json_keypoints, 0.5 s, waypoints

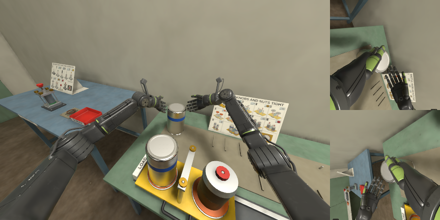R 701 -126 291, 12 99 -6, 69 -13 -71, 30, tips 56 104 74, 27 143 97, 4 154 102, -18 145 97, -40 123 85. L 694 -45 292, 29 -96 -8, -66 -25 71, 30, tips 55 -104 74, 27 -143 96, 4 -154 102, -18 -145 98, -40 -124 84. Base. Head 0 34. Camera 114 -1 622, 82 0 -57, 0 -100 0
{"right": {"points": [685.9, -244.9, 298.9, 683.6, -122.8, 309.0, 717.9, -129.3, 273.6], "thumb": [55.8, 103.7, 74.0], "index": [26.9, 143.4, 96.7], "middle": [4.1, 153.5, 102.4], "ring": [-17.5, 144.8, 97.4], "little": [-39.9, 122.8, 85.0]}, "left": {"points": [659.9, 69.8, 301.6, 677.8, -51.2, 310.0, 710.5, -38.5, 274.5], "thumb": [55.3, -103.7, 74.2], "index": [27.1, -143.5, 96.5], "middle": [4.5, -153.7, 101.9], "ring": [-17.9, -144.8, 97.6], "little": [-40.1, -124.3, 83.7]}, "base": [0.0, 0.0, 0.000], "head": [0.001, 0.600]}

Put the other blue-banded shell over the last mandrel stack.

{"right": {"points": [685.6, -244.9, 268.4, 683.4, -122.8, 278.3, 717.5, -129.3, 243.2], "thumb": [55.9, 103.7, 74.0], "index": [26.9, 142.8, 97.1], "middle": [4.2, 153.7, 102.5], "ring": [-17.6, 144.9, 97.4]}, "left": {"points": [659.8, 69.5, 271.2, 677.9, -51.4, 279.4, 710.5, -38.7, 244.0], "thumb": [54.8, -104.0, 74.3], "index": [26.9, -142.8, 96.9], "middle": [3.9, -152.9, 102.3], "ring": [-18.0, -144.7, 97.7], "little": [-40.5, -124.2, 84.4]}, "base": [0.0, 0.1, 0.000], "head": [0.003, 0.600]}
